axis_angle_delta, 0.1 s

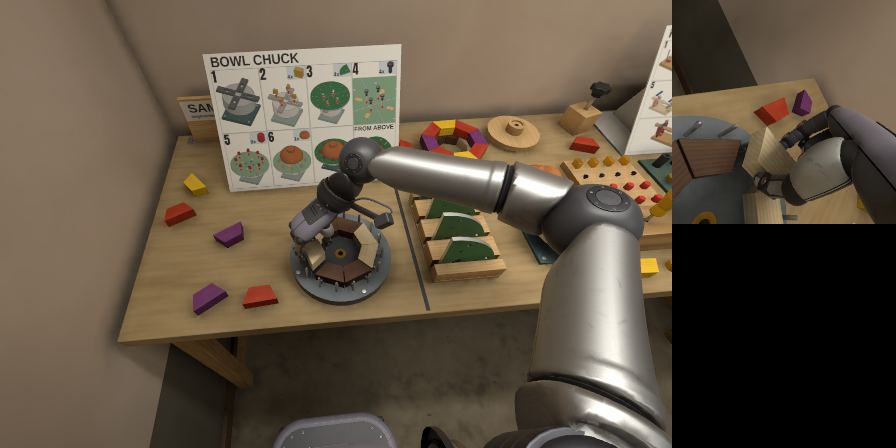R 433 4 933, 2 1 -100, -36 93 0, 17, tips 15 18 105, 13 57 105, 6 38 52, -8 36 47. Base. Head -6 54. Camera 123 -9 1447, 58 -6 -81, -10 -100 0

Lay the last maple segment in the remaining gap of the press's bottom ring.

position: 0.1 -0.1 -1.8; rotation: -0.46 -0.85 -0.26 0.1; gripper: 0.1; thumb: 0.1 1.7 -0.4; index: 0.2 -1.6 -0.5; middle: 0.0 0.0 0.0; ring: 0.0 0.0 0.0
base: 0.0 0.0 0.0
head: 0.1 0.0
